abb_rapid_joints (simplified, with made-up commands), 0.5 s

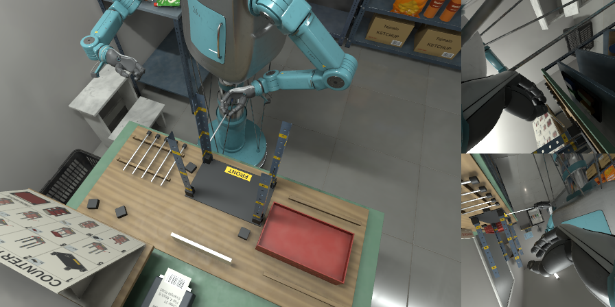R joints 39 37 -48 85 -41 73 -29, 425 -50 1095, 29 92 27, -84 38 -38, 16, tips 16 31 124, 24 62 125, 7 62 125. L joints -30 49 -60 116 -108 -55 36, 193 185 905, 93 30 -23, -30 95 1, 6, tips 16 -36 124, 23 -54 125, 6 -59 125. Torso joints 416. Base. Camera 668 713 1785, -34 -37 -86, -73 69 -1
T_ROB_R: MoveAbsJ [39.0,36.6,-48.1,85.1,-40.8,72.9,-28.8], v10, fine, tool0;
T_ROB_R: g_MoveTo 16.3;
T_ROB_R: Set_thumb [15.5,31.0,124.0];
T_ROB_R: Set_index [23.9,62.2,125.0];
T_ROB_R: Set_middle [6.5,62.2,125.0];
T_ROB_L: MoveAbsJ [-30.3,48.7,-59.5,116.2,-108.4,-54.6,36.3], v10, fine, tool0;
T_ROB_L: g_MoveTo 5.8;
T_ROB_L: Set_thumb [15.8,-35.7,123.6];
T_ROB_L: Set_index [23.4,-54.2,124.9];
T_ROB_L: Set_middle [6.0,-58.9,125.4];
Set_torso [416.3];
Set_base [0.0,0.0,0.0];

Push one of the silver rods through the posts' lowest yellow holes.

T_ROB_R: g_MoveTo 16.5;
T_ROB_R: Set_thumb [15.6,31.1,124.0];
T_ROB_R: Set_index [23.9,61.4,125.0];
T_ROB_R: Set_middle [6.7,62.4,124.9];
T_ROB_L: MoveAbsJ [-40.7,61.6,-62.4,110.1,-116.4,-72.8,53.0], v300, fine, tool0;
T_ROB_L: g_MoveTo 0.0;
T_ROB_L: Set_thumb [16.7,-49.8,118.8];
T_ROB_L: Set_index [22.0,-47.7,122.6];
T_ROB_L: Set_middle [5.5,-50.4,121.1];
